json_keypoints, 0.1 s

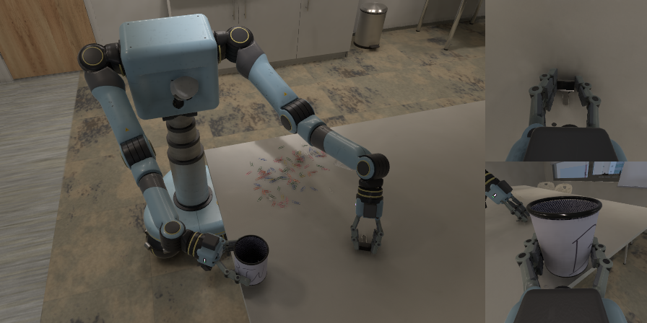R 778 100 798, 57 82 -10, 82 -57 1, 78. L 769 425 746, 48 -15 -86, -45 -89 -9, 32. Camera 1261 -36 1614, -72 17 -67, 25 97 -2
{"right": {"points": [710.1, 2.1, 809.4, 738.2, 128.0, 797.2, 818.5, 72.2, 798.3]}, "left": {"points": [711.7, 443.0, 850.1, 757.6, 401.7, 744.0, 780.9, 447.6, 748.8]}}

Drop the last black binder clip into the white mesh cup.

{"right": {"points": [710.3, 2.2, 809.4, 741.9, 125.7, 797.3, 815.2, 74.7, 798.3]}, "left": {"points": [711.7, 442.6, 860.9, 758.5, 403.5, 755.0, 779.3, 444.4, 759.1]}}
